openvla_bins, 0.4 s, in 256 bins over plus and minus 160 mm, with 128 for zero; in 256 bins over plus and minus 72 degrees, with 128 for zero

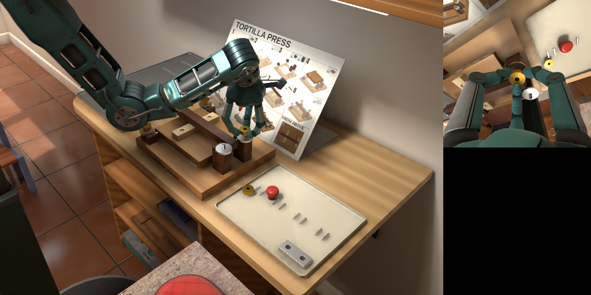R 60 -47 1029, 1 79 62, -26 60 -76, 24, tips 0 -20 152, 18 10 152, -17 10 152. Base. Camera 723, -1 -79 -61

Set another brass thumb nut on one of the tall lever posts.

128 130 130 128 142 138 15 128 128 128 128 127 128 127 128 128 128 128 128
